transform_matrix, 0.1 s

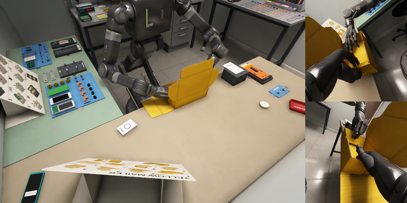R 426 -163 802, 3 35 -94, 50 80 32, 0, tips 56 104 74, 24 82 124, -4 128 123, -18 145 97, -40 123 84. L 456 36 852, 1 -17 -99, -3 98 -17, 26, tips 15 -25 124, 24 -66 125, 6 -67 126, -10 -41 66, -22 -39 60. Base. Camera 948 -649 1524, -56 40 -73, 58 81 -1
right matrix: -0.864 0.502 0.028 0.426 0.479 0.804 0.353 -0.163 0.155 0.318 -0.935 0.802; gripper: 0.000; thumb: 0.056 0.104 0.074; index: 0.024 0.082 0.124; middle: -0.004 0.128 0.123; ring: -0.018 0.145 0.097; little: -0.040 0.123 0.084
left matrix: -0.999 -0.032 0.008 0.456 -0.033 0.985 -0.171 0.036 -0.002 -0.171 -0.985 0.852; gripper: 0.026; thumb: 0.015 -0.025 0.124; index: 0.024 -0.066 0.125; middle: 0.006 -0.067 0.126; ring: -0.010 -0.041 0.066; little: -0.022 -0.039 0.060
base: 0.000 0.000 0.000

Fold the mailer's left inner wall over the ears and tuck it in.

right matrix: -0.863 0.506 0.002 0.423 0.477 0.812 0.338 -0.162 0.169 0.292 -0.941 0.792; index: 0.025 0.080 0.124; middle: -0.003 0.129 0.123; little: -0.040 0.123 0.085
left matrix: -0.999 -0.042 0.002 0.456 -0.042 0.996 -0.082 0.036 0.002 -0.082 -0.997 0.844; gripper: 0.011; thumb: 0.016 -0.033 0.123; index: 0.024 -0.064 0.125; middle: 0.006 -0.064 0.125; ring: -0.010 -0.041 0.065; little: -0.021 -0.039 0.059
